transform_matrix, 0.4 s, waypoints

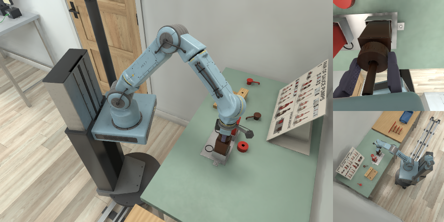R 553 -172 153, 0 0 -100, -20 -98 0, 48. Base. Camera 434 -776 925, -14 68 -72, 99 15 -4
matrix: 0.981 -0.195 0.000 0.553 -0.195 -0.981 0.003 -0.172 0.000 -0.003 -1.000 0.153; gripper: 0.048
base: 0.000 0.000 0.000

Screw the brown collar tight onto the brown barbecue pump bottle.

matrix: 0.977 -0.214 -0.003 0.553 -0.214 -0.977 0.001 -0.172 -0.003 -0.001 -1.000 0.152; gripper: 0.061
